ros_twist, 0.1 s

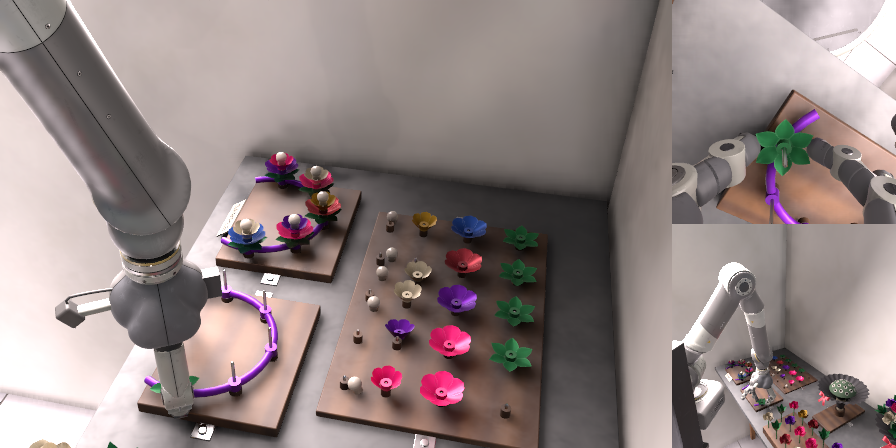R 310 -212 852, 1 3 -100, 27 96 3, 41, tips 0 -34 176, 30 100 174, 0 31 178, -30 95 177. Base. Camera 125 -850 1565, 43 67 -61, 84 -54 0

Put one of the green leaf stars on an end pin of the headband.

twist: {linear: {x: 0.000, y: 0.000, z: 0.009}, angular: {x: 0.00, y: 0.00, z: 0.00}}
gripper: {position: 0.054}
thumb: {thumb_x: 0.000, thumb_y: -0.050, thumb_z: 0.000}
index: {index_x: 0.000, index_y: 0.074, index_z: -0.042}
middle: {middle_x: 0.000, middle_y: 0.044, middle_z: -0.001}
ring: {ring_x: 0.000, ring_y: 0.081, ring_z: -0.041}
cmd_vel: {linear: {x: 0.000, y: 0.000}, angular: {z: 0.00}}
